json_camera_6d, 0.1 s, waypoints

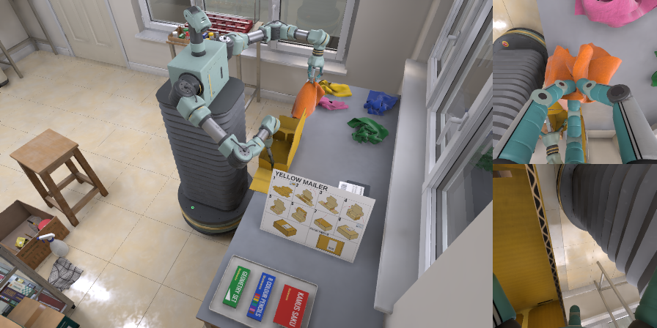R 74 -71 1754, -18 52 84, -57 -75 34, 142, tips 0 -109 127, 96 55 129, -96 55 128. L 388 -489 1865, -6 81 59, 99 -4 15, 4, tips 0 11 146, 4 -5 149, -11 -8 145. Base. Camera 2036, -3 -67 -75
{"right": {"position": [0.074, -0.071, 1.754], "rotation": [-0.801, 0.415, -0.432, -0.570, -0.750, 0.336], "gripper": 0.142, "thumb": [0.000, -0.109, 0.127], "index": [0.096, 0.055, 0.129], "middle": [-0.096, 0.055, 0.128]}, "left": {"position": [0.388, -0.489, 1.865], "rotation": [-0.146, -0.589, 0.795, 0.988, -0.039, 0.153], "gripper": 0.004, "thumb": [0.000, 0.011, 0.146], "index": [0.004, -0.005, 0.149], "middle": [-0.011, -0.008, 0.145]}, "base": [0.000, 0.000, 0.000]}

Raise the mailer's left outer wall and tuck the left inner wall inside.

{"right": {"position": [0.068, -0.063, 1.762], "rotation": [-0.796, 0.401, -0.453, -0.543, -0.803, 0.244], "gripper": 0.142, "thumb": [0.000, -0.099, 0.136], "index": [0.095, 0.054, 0.129], "middle": [-0.098, 0.056, 0.126]}, "left": {"position": [0.397, -0.485, 1.881], "rotation": [-0.146, -0.589, 0.795, 0.988, -0.042, 0.151], "gripper": 0.035, "thumb": [0.000, -0.017, 0.128], "index": [-0.033, 0.019, 0.111], "middle": [0.019, 0.011, 0.119]}, "base": [0.000, 0.000, -0.001]}
